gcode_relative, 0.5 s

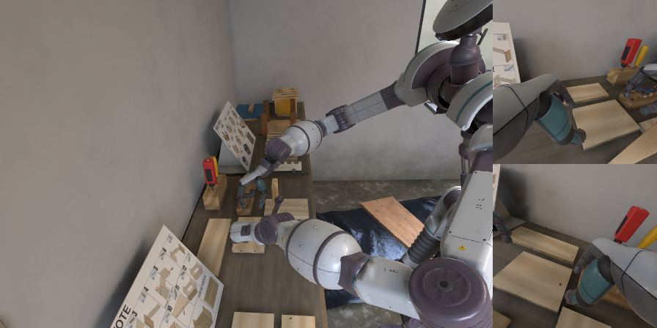R 710 -72 906, -1 31 -95, 100 0 -1, 28, tips 22 25 153, 22 91 155, 8 54 93. L 700 146 925, 1 -55 -84, -100 2 -2, 39, tips 22 -17 154, 22 -98 155, 8 -54 93. Base. Camera 535 980 1704, 15 -86 -49, -99 -12 -9

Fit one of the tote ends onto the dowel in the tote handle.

T1 G91 G1 X0.3 Y-0.3 Z-0.4 A0.0 B0.0 C0.0 S27.3
T2 G91 G1 X4.9 Y-2.9 Z-15.3 A-1.2 B1.2 C0.6 S38.6
